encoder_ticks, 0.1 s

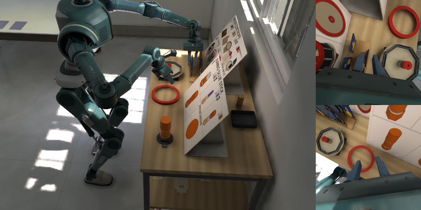R joints 65 60 -65 123 -110 73 23, 455 -181 160, 38 28 -88, 61 -79 1, 43. L joints 72 22 -74 59 -84 73 -60, 586 71 82, -1 -49 -87, -100 1 1, 24. Torso joints 387. Base. Camera 443 -1404 1087, -2 74 -67, 100 4 2
2792,2727,1305,3447,797,2879,2309,43,2864,2302,1208,2721,1098,2882,1367,24,387,0,0,2048

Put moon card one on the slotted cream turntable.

2792,2727,1305,3447,797,2879,2309,43,2860,2301,1207,2719,1095,2877,1365,24,387,0,0,2048
